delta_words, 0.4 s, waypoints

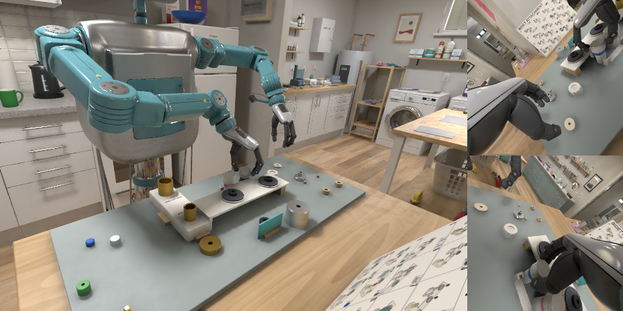R 53 347 719, 2 100 -1, 94 -2 -33, 41, tips 15 19 124, 24 75 125, 6 75 125. L 193 314 908, 1 100 -2, -51 2 86, 52, tips 15 -13 124, 24 -80 125, 6 -80 126. Base. Camera 436, 2 39 92, 100 -5 0

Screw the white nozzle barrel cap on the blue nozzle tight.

R left 2 away 2 ccw 43 close 1t500500500i500500500m500500500 L right 0 cw 1 open 1t500500500i500500500m500500500 B500500500
